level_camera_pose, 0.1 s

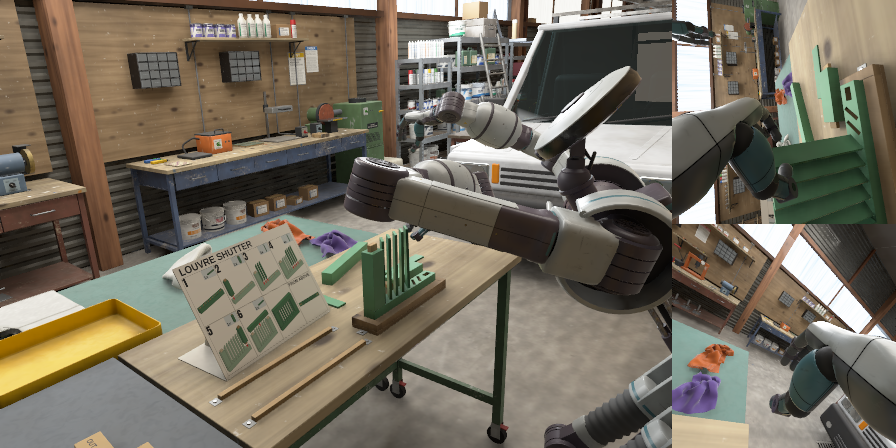R 260 283 1916, -26 87 42, -47 -49 73, 57, tips 22 19 153, 29 96 155, 6 97 155. L 190 483 1413, -79 61 -6, 8 1 -100, 28, tips 24 -25 134, 25 -91 135, 9 -55 86. Base. Camera 708, -2 30 95, 100 6 0
R565571729474587542453451573057t500500500i500500500m500500500 L548621603421561494508501400028t500500500i500500500m500500500 B500500500

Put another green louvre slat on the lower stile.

Rm500499500 L548620603421561494508501400029i500499500m500501506
